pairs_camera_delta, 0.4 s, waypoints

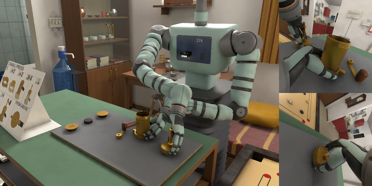R 114 195 843, -37 89 26, 7 31 -95, 59, tips 13 4 105, 20 76 106, 5 76 105. L 21 162 959, -84 55 2, -18 -31 93, 60, tips 13 -1 106, 21 -71 106, 6 -76 105. Base. Camera 494, -1 -95 -32

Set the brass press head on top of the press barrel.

R: position x=-13 y=-56 z=-5 rotation rx=-0.3 ry=-21.5 rz=-6.9 grip=-15 thumb thumb_x=+1 thumb_y=+36 thumb_z=-7 index index_x=-2 index_y=-20 index_z=-1 middle middle_x=+0 middle_y=-19 middle_z=-4 | L: position x=+1 y=+2 z=+0 rotation rx=+0.6 ry=-0.1 rz=-0.2 grip=-15 thumb thumb_x=+4 thumb_y=-35 thumb_z=-3 index index_x=-5 index_y=+14 index_z=-1 middle middle_x=+1 middle_y=+19 middle_z=-3 | base forward=+0 left=+0 turn_left=+0.0
